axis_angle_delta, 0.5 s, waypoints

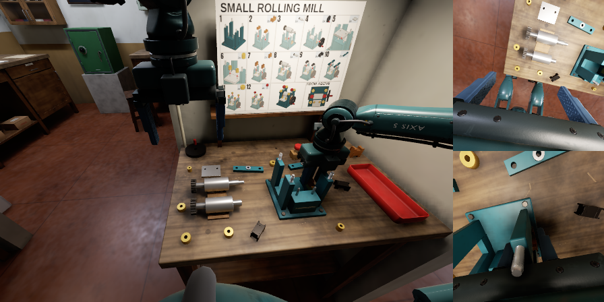R 432 -306 60, 0 0 -100, -2 -100 0, 31. L 391 30 270, 0 0 -100, 0 -100 0, 110. Base. Camera 115 -10 440, 78 -9 -61, -12 -99 0

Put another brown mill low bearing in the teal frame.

right position: -0.1 0.1 13.9
left position: 0.0 0.0 0.2
base: 0.0 0.0 0.0
